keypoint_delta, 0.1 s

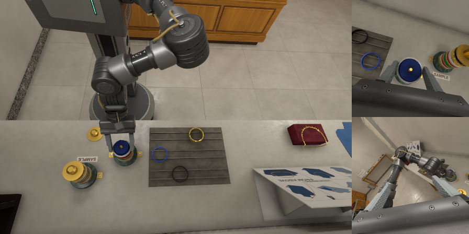R -288 251 477, 87 42 -26, -44 40 -81, 110. L -137 665 202, 5 80 -59, -100 0 -9, 64. Base. Camera 765, 8 89 45, 100 -9 0

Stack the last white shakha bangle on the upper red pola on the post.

R500500500 L500512501505500500496500499 B500500500
